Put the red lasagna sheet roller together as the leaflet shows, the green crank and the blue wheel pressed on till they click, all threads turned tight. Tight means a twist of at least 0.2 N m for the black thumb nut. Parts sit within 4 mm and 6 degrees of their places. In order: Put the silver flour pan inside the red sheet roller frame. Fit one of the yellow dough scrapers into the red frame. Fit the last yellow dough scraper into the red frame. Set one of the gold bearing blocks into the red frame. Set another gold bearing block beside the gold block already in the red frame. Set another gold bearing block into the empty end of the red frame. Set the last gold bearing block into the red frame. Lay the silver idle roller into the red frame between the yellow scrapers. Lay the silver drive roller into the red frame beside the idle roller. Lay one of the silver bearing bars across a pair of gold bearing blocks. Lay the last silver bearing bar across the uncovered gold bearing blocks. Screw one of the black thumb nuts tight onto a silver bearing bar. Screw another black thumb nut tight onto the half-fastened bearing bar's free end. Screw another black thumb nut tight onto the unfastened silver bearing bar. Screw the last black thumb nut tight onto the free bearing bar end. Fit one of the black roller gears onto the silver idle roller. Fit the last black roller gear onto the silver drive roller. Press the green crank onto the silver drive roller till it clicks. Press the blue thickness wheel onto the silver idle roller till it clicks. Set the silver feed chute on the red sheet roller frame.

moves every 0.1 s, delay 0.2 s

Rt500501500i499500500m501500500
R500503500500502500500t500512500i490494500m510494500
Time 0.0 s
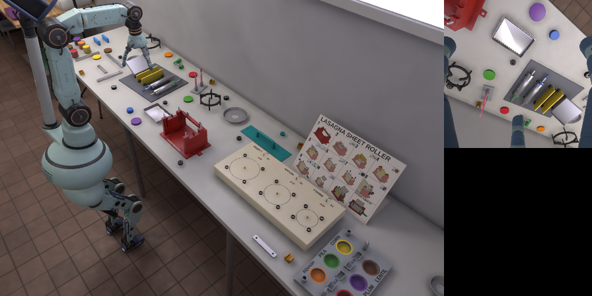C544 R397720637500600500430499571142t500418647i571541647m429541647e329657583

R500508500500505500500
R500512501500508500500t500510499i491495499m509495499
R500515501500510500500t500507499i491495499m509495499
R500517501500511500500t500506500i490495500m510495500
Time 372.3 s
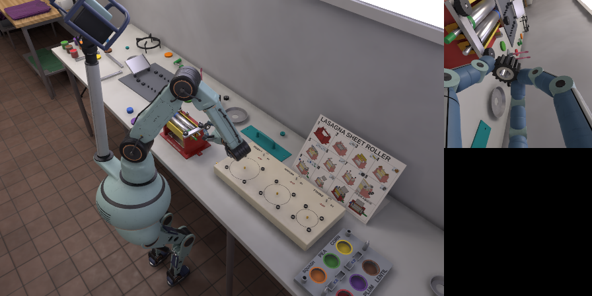C544 R484755558452517586555429545020t500462649i506504646m493504646e464676520

R498511502
R496523504
R495532506
R494537507500499500500
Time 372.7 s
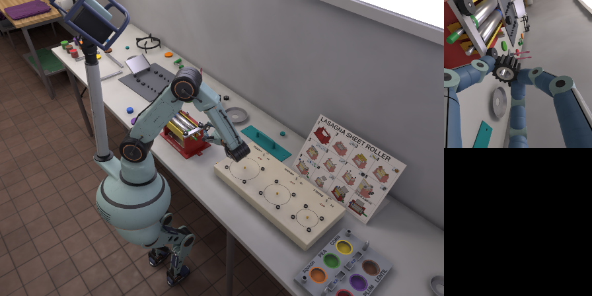C544 R484759559452517586555429545020t500462649i506504646m493504646e465677520

R493537508
R493534508
R491524510
R490513511
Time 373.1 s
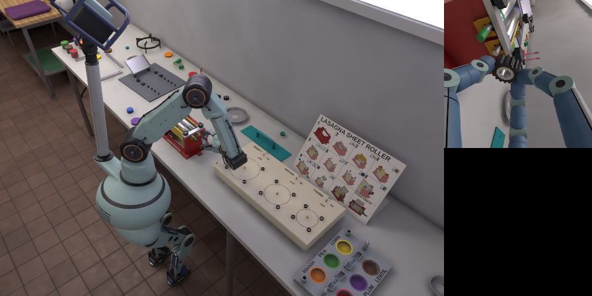C544 R482774562452517586555429545020t500462649i506504646m493504646e474685520

R493505507
hold
hold
R500499500
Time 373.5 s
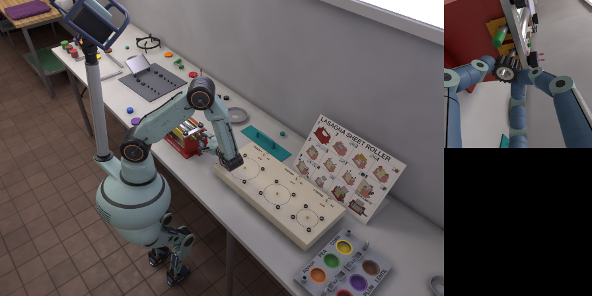C544 R478780566452517586554429545020t500462649i506504646m493504646e477689522

R500499501
R499500503499499499500
R498500504498498499500
R498499504498499499500
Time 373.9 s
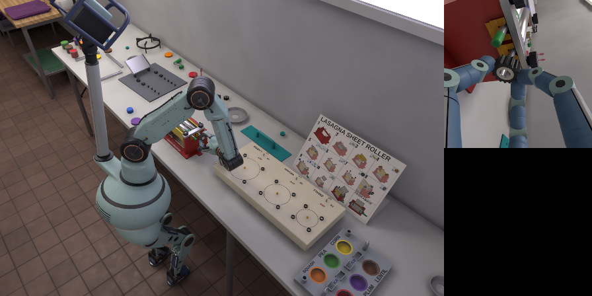C544 R478780566452517586554429545020t500462649i506504646m493504646e477689523

R498499504499499499500
R498500503
R498500503
R497500503
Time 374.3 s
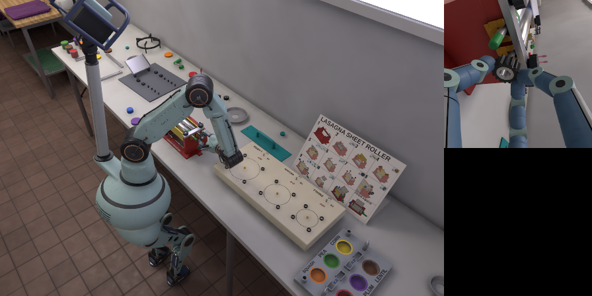C544 R477780568450520584552429548020t500462649i506504646m493504646e476687524

R496500505
R494500506
R493500507
R494500507
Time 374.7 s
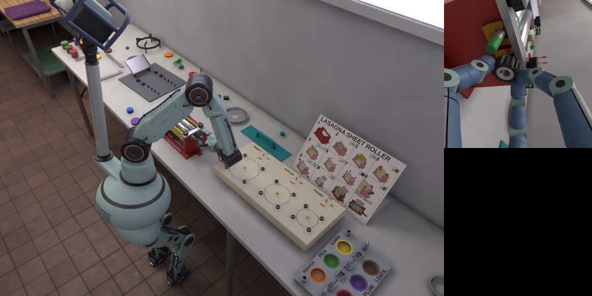C544 R476780570450520584552429548020t500462649i506504646m493504646e475687525

R495500506
hold
hold
hold
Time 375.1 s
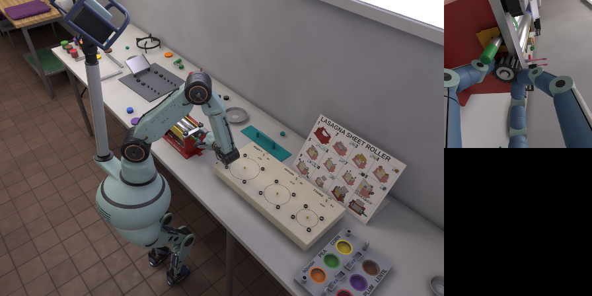C544 R474780572450520584552429548020t500462649i506504646m493504646e475686527

Rt500491500i503502500m497502500
hold
Rt500490500m497502500
Rt500494499i503502500m497502500
Rt500497498i503502500m497502500
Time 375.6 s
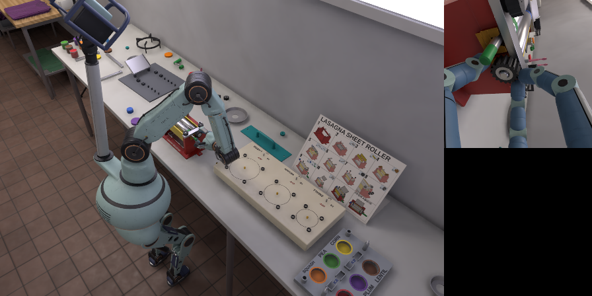C544 R474780572450520584552429548028t500454649i508505645m491505645e474686527

Rt500501498i503502500m496502500
Rt500502499i504502501m496502501
Ri504502501m495503501
Rt500501500i504502501m495503501
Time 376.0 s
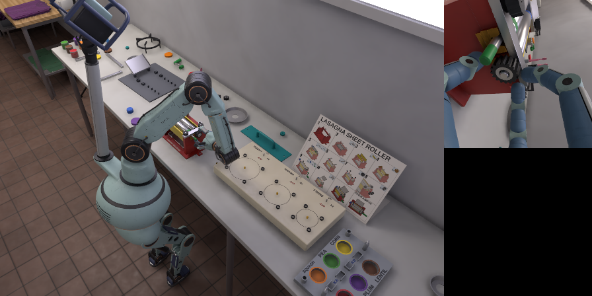C544 R474780572450520584552429548035t500451647i512507645m487507645e474686527

Ri504503501
Ri504502500
Rt500501500
R502500498
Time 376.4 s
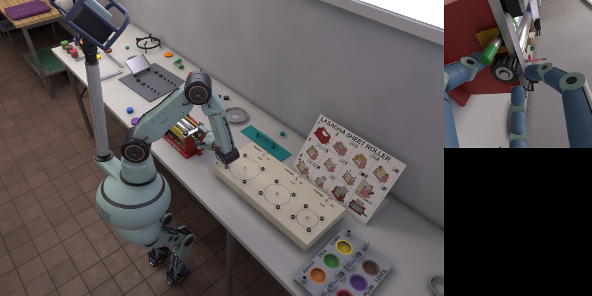C544 R474780572450520584552429548042t500452647i516510647m482510647e474686527

R510499489499501498500
R518495480497501495500
R518480482493501490500
R515466492490501485500
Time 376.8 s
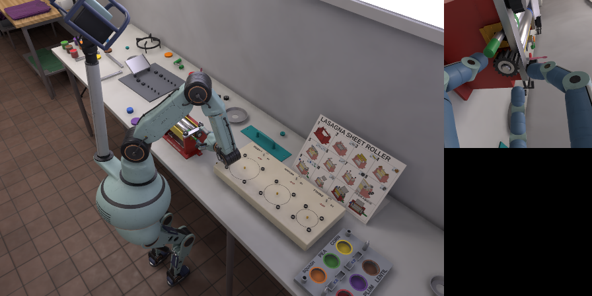C544 R476779569451522585551429548043t500453647i518510646m482510647e474686526

R516465512488501483500
R520473530487501483500
R524484540487500482500
R526494543487500482500
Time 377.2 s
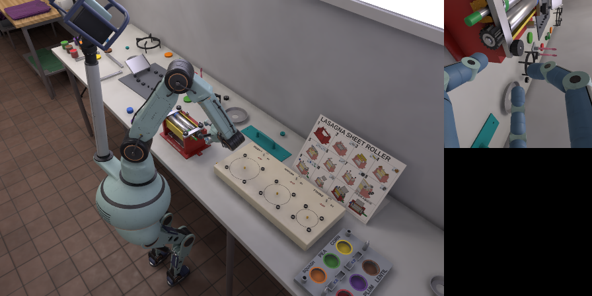C544 R484767569460545580536428559043t500453647i518510646m482510647e458673526

R526502544488500483500
R526506545487499483500
R525508544486499483500
R525509544486499484500
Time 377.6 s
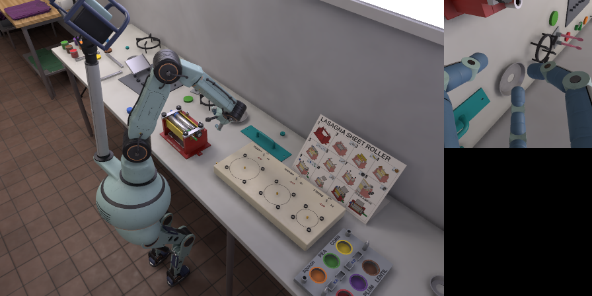C544 R496765588474569568518434573044t500453647i518510646m482510647e446667534

R525509544486498484500
R525510546485498484500
R525510546485497485500
R525510546485497485500
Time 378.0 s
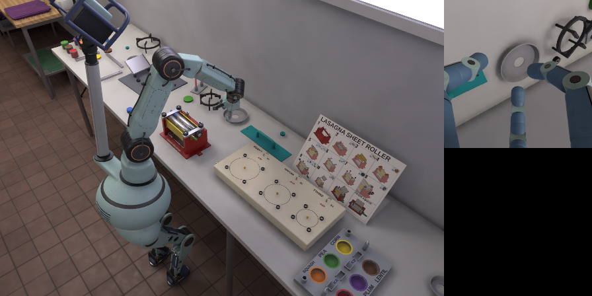C544 R507769606490586550501450587044t500453647i518510646m482510647e446669542

R526510546484497485500
R525511546484497486500
R523512544484497487500
R522511541485496488500
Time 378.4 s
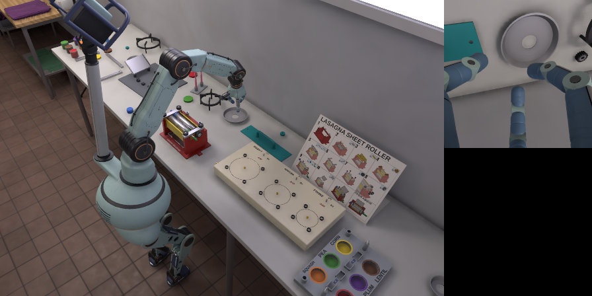C544 R519773625508596528489473596044t500453647i518510646m482510647e451677556

R518509533487497491500
R514508525490498493500
R508506514495499496500
hold
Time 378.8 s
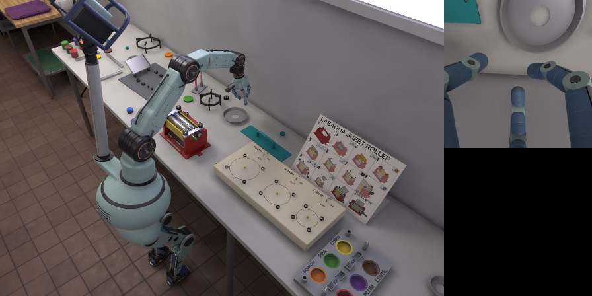C544 R528777641521597507482497598044t500453647i518510646m482510647e457693573

R500500499500500499500
hold
hold
hold
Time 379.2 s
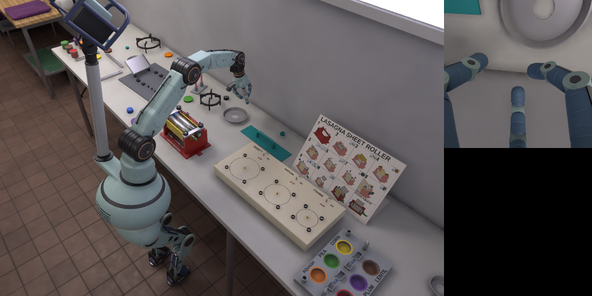C544 R530777643524597505482500598044t500453647i518510646m482510647e459698577

B500503500
B500508500
B501513500
B501518500
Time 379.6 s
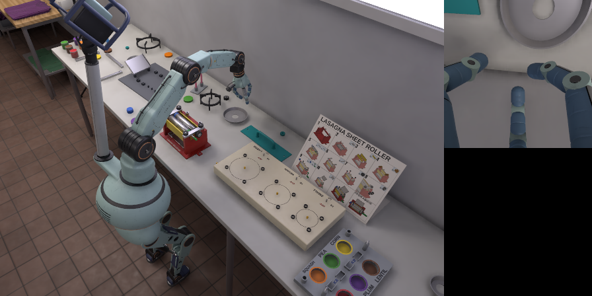C544 R529778643524597505482500598044t500453647i518510646m482510647e458697577

B502523500
B502527500
B502530500
B502533500
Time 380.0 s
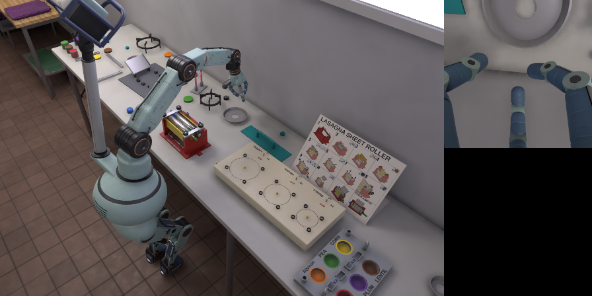C544 R524778650524597505482500598044t500453647i518510646m482510647e453697583

B502535500
B502536500
B502536500
B503536500
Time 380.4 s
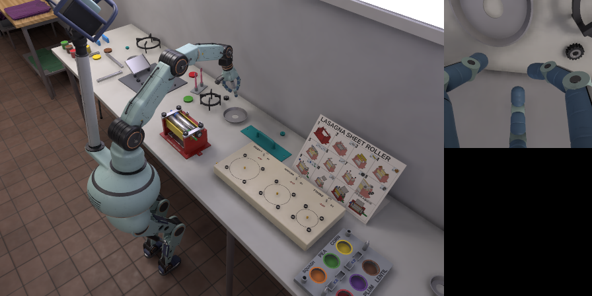C544 R514778661524597505482500598044t500453647i518510646m482510647e444697593

B503534500
B502532500
B501528500
B501525500
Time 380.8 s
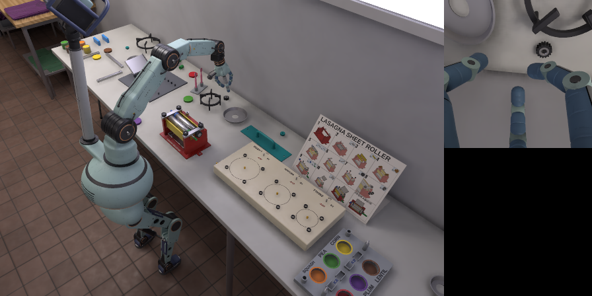C544 R504778673524597505482500598044t500453647i518510646m482510647e434697606

B502521500
B502517500
B501512500
B500506500
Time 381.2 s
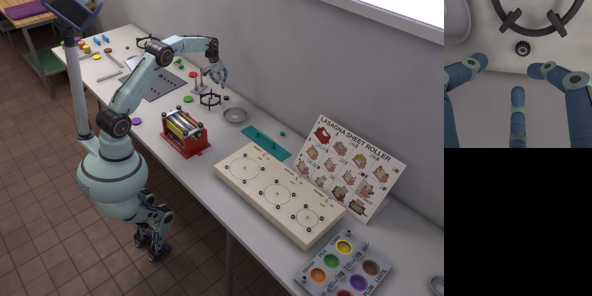C544 R497778681524597505482500598044t500453647i518510646m482510647e426697614

hold
hold
hold
hold
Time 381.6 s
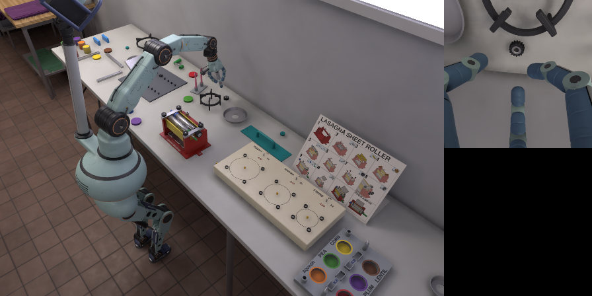C544 R495778683524597505482500598044t500453647i518510646m482510647e424697617

hold
R512506509
R524514518
R524529518
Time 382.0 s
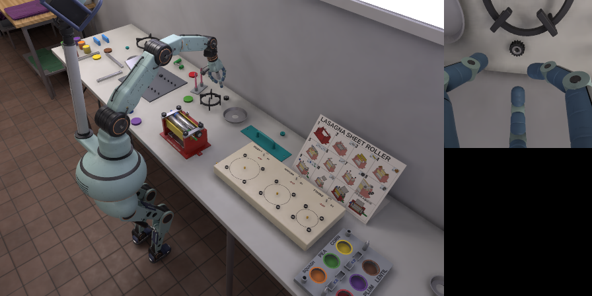C544 R496778683524597505482500598044t500453647i518510646m482510647e424697616

R517540513
R509539507
R503531502
R500517500
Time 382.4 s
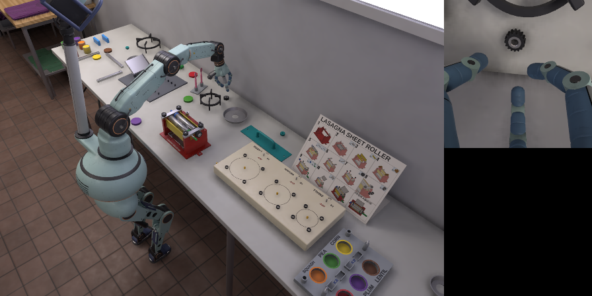C544 R505791690523597504482500598044t500453647i518510646m482510647e431715623

hold
hold
hold
Ri497498501m503498501
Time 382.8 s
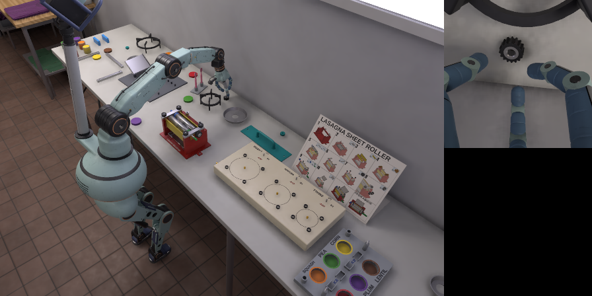C544 R505798690524597505482500598044t500453647i518510646m482510647e432720624

hold
hold
Ri497499500m503498500
Ri497499500m503498500
Ri497498500m503498500
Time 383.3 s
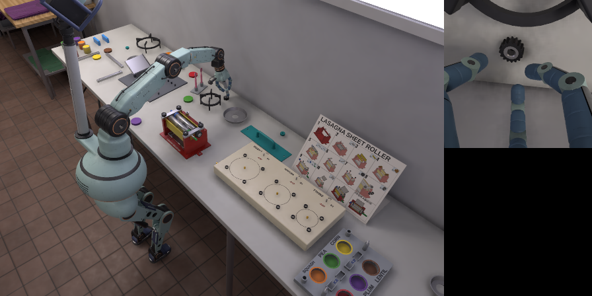C544 R505797690524597505482500598039t500453647i516509647m484509648e432719624

Ri497498501m504498500
Ri497498500m504498499
Ri496498499m504498499
hold
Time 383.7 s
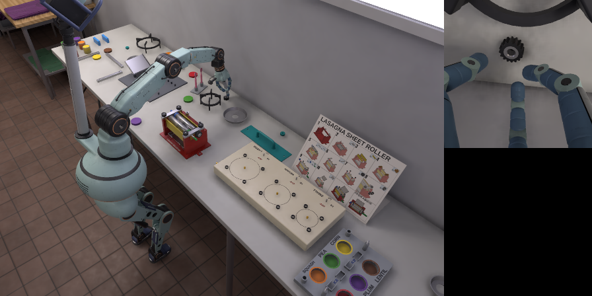C544 R505797690524597505482500598034t500453647i513507648m488507648e432719624

hold
R498505500
R497511500499500500500
R498516500
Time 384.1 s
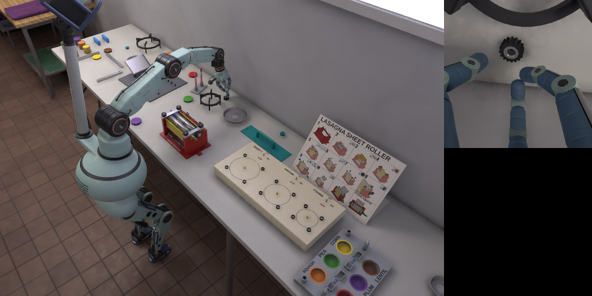C544 R505798690524597505482500598029t500453647i509505647m491505647e432719624

R499518500
R499516500
R500512500
R500506500
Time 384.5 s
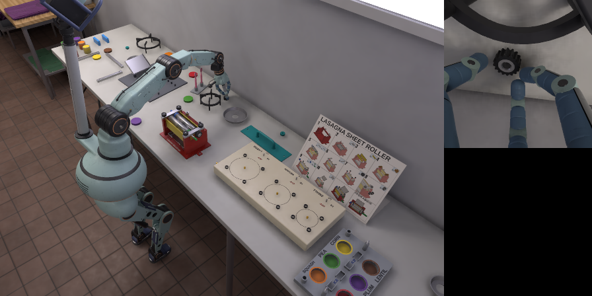C544 R504804690524597504482501598029t500453647i509505647m491505647e433722625

hold
hold
Rt500509499i494497497m505497497
Rt500507500
Rt500506501m504498498
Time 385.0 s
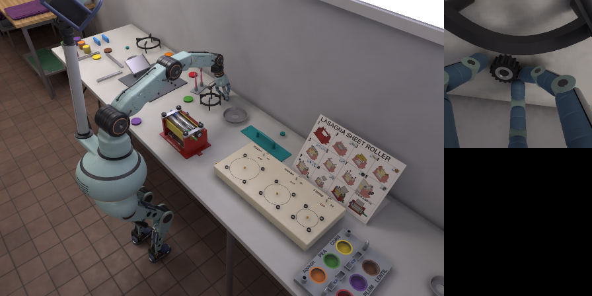C544 R504807690524597504482501598028t500454647i509505647m492505647e433723625

Rt500505502
hold
Rt500507501
Rt500507500
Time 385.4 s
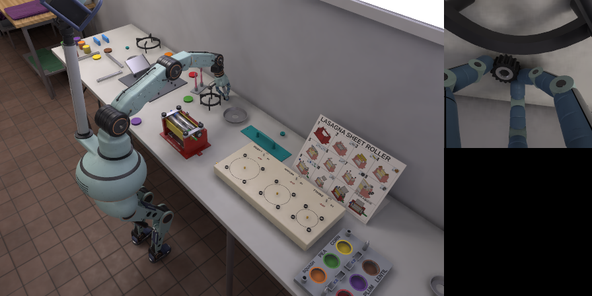C544 R504807690524597504482501598021t500461648i507504645m493504646e433723625

Rt500506499
hold
Ri495495497m505496497
Ri495494496m506495496
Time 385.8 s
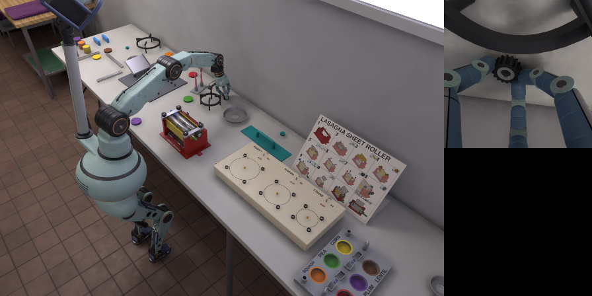C544 R504806690524597504482501598020t500463649i507505646m493505646e433723625

Ri495493496m505494496
R500498500
R499485499m506494496
R499469498502500501500m506495496
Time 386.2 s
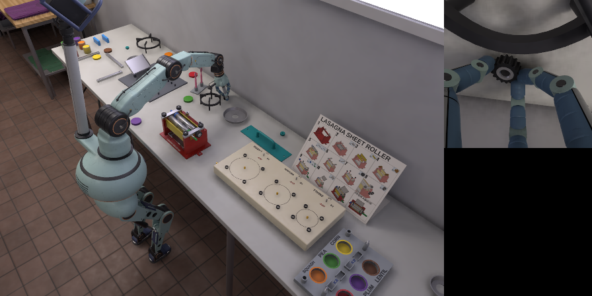C544 R504806690524597504482501598019t500462649i507503645m494503645e433723625

R499456497509498504500
R499451495515496507500
R499448494517495509500
R498448494517495509500
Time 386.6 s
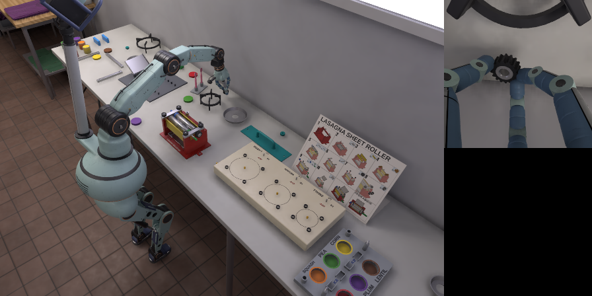C544 R503792689520597513480491598019t500461649i507503645m494502645e432714622

R497449490518495509500
R495452484518495510500
R491457474518495510500
R488465465518495509500
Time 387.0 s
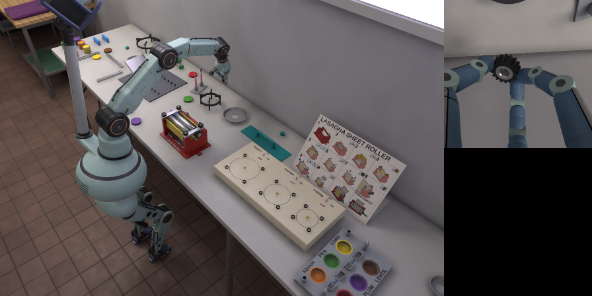C544 R501770686506592540475463590019t500461649i507503645m494502645e431698610

R485474457518495509500
R483483453517495510500
R482490451517495510500
R481495450518495510500
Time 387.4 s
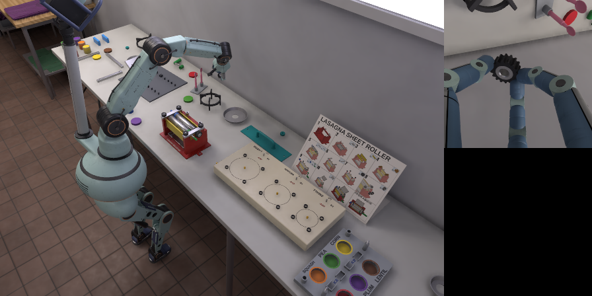C544 R495755671492577563476437574019t500461649i507503645m494502645e428684594

R481497449518495510500
R481499450518494509500
R481500451518494509500
R481501450517494510500
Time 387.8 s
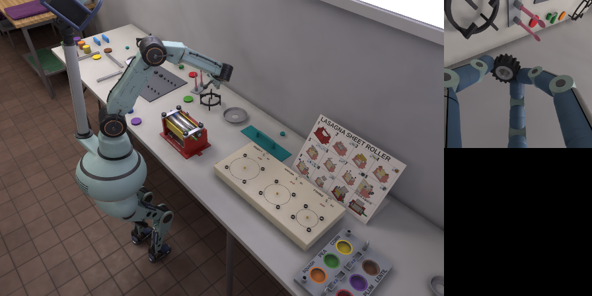C544 R486751650478555580481417552019t500461649i507502645m494502645e425677582

R481501450517494510500
R481500451518494510500
R481500453518494509500
R482500456516495508500
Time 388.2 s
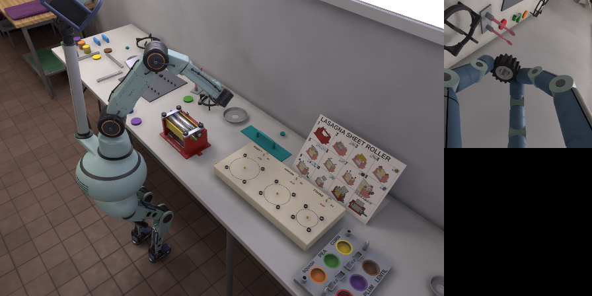C544 R478750629466529590489404526019t500461649i507502645m494502645e430678573

R485500464513495507500
R489501472510496506500
R494501485506497504500
hold
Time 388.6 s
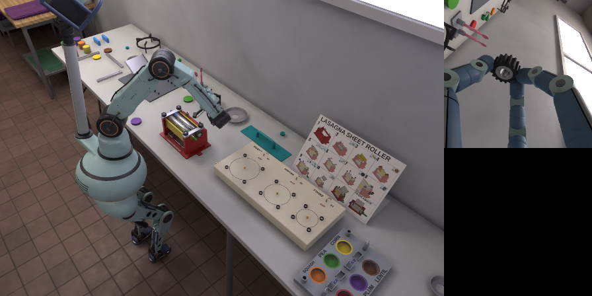C544 R471749612459505591497400504019t500461649i507502645m494502645e437683565

hold
hold
R500501499
B498497500
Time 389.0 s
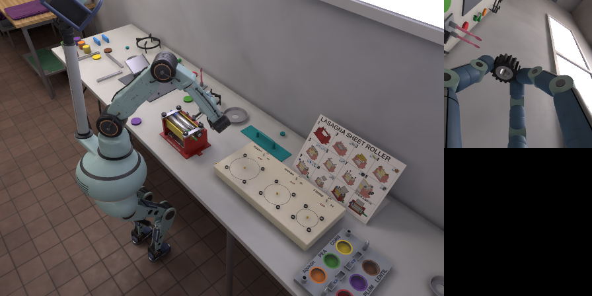C544 R469749609458500591500400500019t500461649i507502645m494502645e439685563

R500500500 B494492500
B490486500
B486481500
B483476500
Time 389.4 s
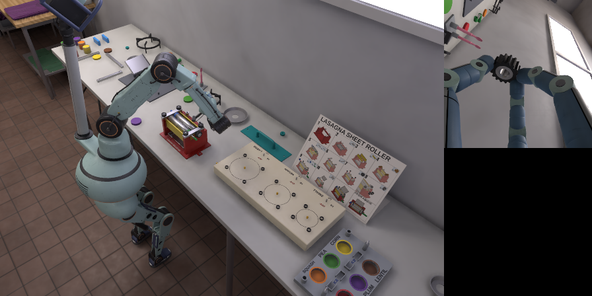C544 R470750607457501590500400501019t500461649i507502645m494502645e439685561

B480473500
B478469500
B476467501
B474465501
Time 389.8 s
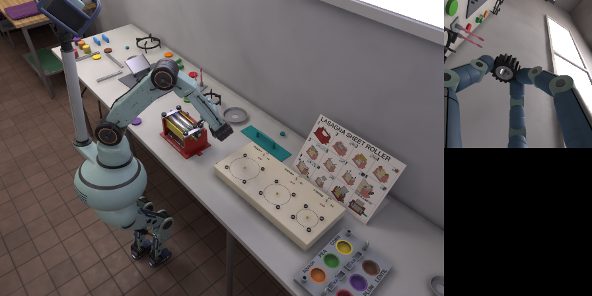C544 R472750593457501590500400500019t500461649i507502645m494502645e441685549

B473464500
B474464500
B475466500
B476467500
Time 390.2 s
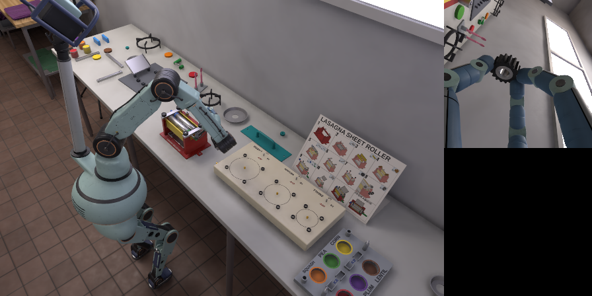C544 R475749574457500590500400500019t500461649i507502645m494502645e444685530

B478470500
B480473500
B483477500
B487482500
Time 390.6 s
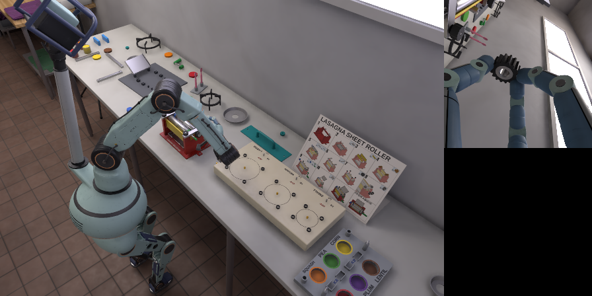C544 R477749557457500590500400500019t500461649i507502645m494502645e446685513

B491487501
B495492501
hold
hold
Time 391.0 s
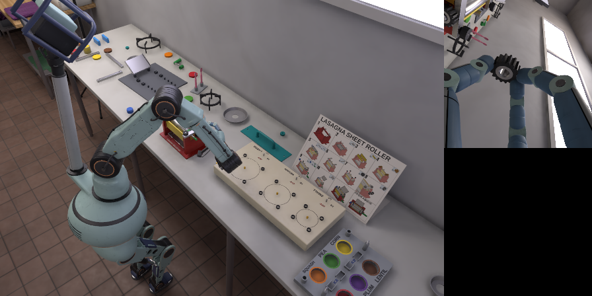C544 R479749548457500590500400500019t500461649i507502645m494502645e448685502

hold
hold
hold
R498513502
